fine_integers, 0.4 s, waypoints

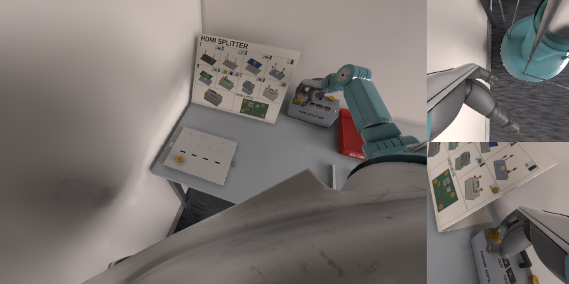R 430 -609 952, 2 1 -100, 99 -17 2, 19, tips 16 25 124, 15 75 126, 7 44 74. L -22 257 644, -71 0 -70, -70 3 71, 96, tips 15 12 123, 21 -106 124, 4 -106 125. Base. Head -26 57. Camera 96 -30 1480, 49 -23 -84, -43 -90 0
42957,-60931,95153,23940,20186,362,1926,1555,2497,12437,1521,7478,12592,663,4369,7412,-2179,25667,64407,17271,-17747,-7193,9600,1513,1197,12310,2121,-10568,12423,408,-10622,12529,0,0,0,-4452,10011

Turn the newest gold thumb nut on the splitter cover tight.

43475,-62194,95152,23982,20160,293,1545,1549,2490,12447,1516,6562,12490,661,4367,7420,-2237,25651,64412,17279,-17755,-7190,9600,1512,1196,12310,2121,-10564,12425,408,-10618,12530,-18,-19,-8,-4427,10012
